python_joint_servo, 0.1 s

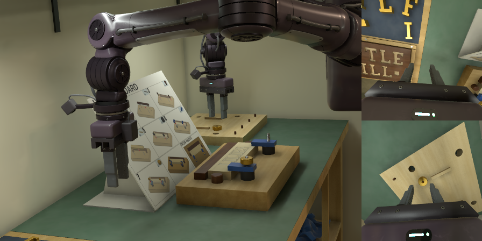R joints 113 55 -130 80 -71 17 -129, 524 -413 83, 0 1 -100, 89 -46 -1, 42. L joints 119 57 -126 82 -81 16 111, 516 419 146, 0 0 -100, 0 -100 0, 42. Torso joints 749. Base. Camera 31 1461 514, 31 -92 -22, -95 -30 -6
right.servo_j([1.970, 0.957, -2.275, 1.401, -1.237, 0.290, -2.246])
right.gripper.move(0.042)
left.servo_j([2.075, 1.003, -2.196, 1.426, -1.420, 0.285, 1.932])
left.gripper.move(0.042)
torso.move(0.749)
base.move(0.000, 0.000, 0.000)

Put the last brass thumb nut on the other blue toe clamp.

right.servo_j([1.966, 0.952, -2.273, 1.391, -1.237, 0.290, -2.249])
